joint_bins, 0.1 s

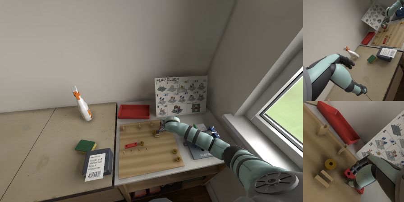R joints 24 41 -32 89 34 -69 72, 519 -299 735, 0 0 -100, 97 -22 0, 15, tips 13 24 104, 18 51 105, 3 51 106. L joints -14 87 45 122 129 -90 26, 358 380 1119, 0 0 -100, -87 50 0, 64, tips 13 -1 104, 17 -78 106, 3 -77 105. Torso joints 263. Base. Head -22 36. Camera 128 -32 1397, 68 -30 -66, -37 -93 4

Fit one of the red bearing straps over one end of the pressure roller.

126 131 134 140 135 112 135 1 128 128 128 128 128 128 128 128 128 128 128 128 128 128 128 128 202 128 128 128 128 128 128 128 128 128 128 128 128 128 128 128
